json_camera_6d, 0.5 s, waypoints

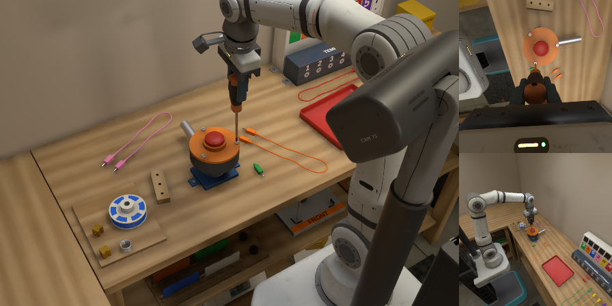R 17 -139 1260, -3 70 71, -45 -65 62, 31. Base. Camera 1920, 2 -71 -71
{"arm": {"position": [0.017, -0.139, 1.260], "rotation": [-0.894, 0.303, -0.330, -0.447, -0.647, 0.618], "gripper": 0.031}, "base": [0.000, 0.000, 0.000]}

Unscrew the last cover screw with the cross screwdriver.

{"arm": {"position": [0.017, -0.135, 1.268], "rotation": [-0.999, -0.043, 0.004, 0.033, -0.711, 0.702], "gripper": 0.022}, "base": [0.000, 0.000, 0.000]}
